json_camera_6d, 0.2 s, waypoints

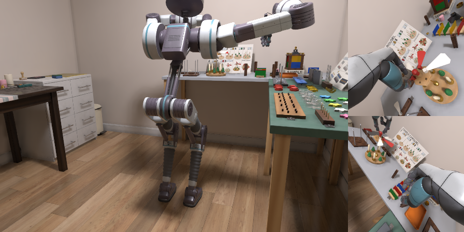R 695 -541 1845, 2 97 26, -10 -26 96, 24, tips 21 36 153, 34 80 154, 9 80 154. L 347 -596 2159, -9 90 43, -74 23 -63, 9, tips 22 -37 153, 23 -78 155, 9 -55 84. Base. Camera 1032, -2 -97 -26
{"right": {"position": [0.695, -0.541, 1.845], "rotation": [-0.995, 0.042, -0.094, -0.101, -0.257, 0.961], "gripper": 0.024, "thumb": [0.021, 0.036, 0.153], "index": [0.034, 0.080, 0.154], "middle": [0.009, 0.080, 0.154]}, "left": {"position": [0.347, -0.596, 2.159], "rotation": [0.664, 0.375, -0.646, -0.742, 0.226, -0.631], "gripper": 0.009, "thumb": [0.022, -0.037, 0.153], "index": [0.023, -0.078, 0.155], "middle": [0.009, -0.055, 0.084]}, "base": [0.000, 0.000, 0.000]}

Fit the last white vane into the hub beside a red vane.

{"right": {"position": [0.695, -0.541, 1.845], "rotation": [-0.995, 0.042, -0.094, -0.101, -0.257, 0.961], "gripper": 0.025, "thumb": [0.021, 0.036, 0.153], "index": [0.034, 0.081, 0.154], "middle": [0.009, 0.081, 0.154]}, "left": {"position": [0.338, -0.616, 2.162], "rotation": [0.646, 0.373, -0.666, -0.759, 0.219, -0.613], "gripper": 0.009, "thumb": [0.022, -0.037, 0.153], "index": [0.023, -0.078, 0.155], "middle": [0.009, -0.055, 0.087]}, "base": [0.000, 0.000, 0.000]}
